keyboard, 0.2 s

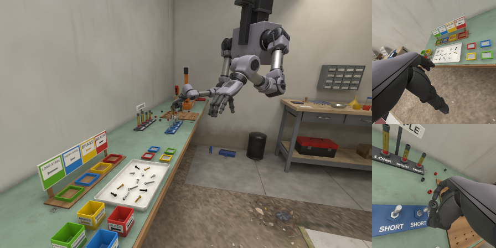R -67 367 1471, 1 100 0, -74 1 67, 13, tips 15 27 108, 23 65 109, 5 45 64, -12 42 58, -28 40 52. L 161 181 739, 0 100 0, 88 0 47, 96, tips 15 12 123, 26 -105 124, 5 -106 125, -16 -106 122, -40 -102 103. Base. Camera 464, 1 31 95, 100 -2 0

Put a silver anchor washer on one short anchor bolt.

R> f9 s1 x13
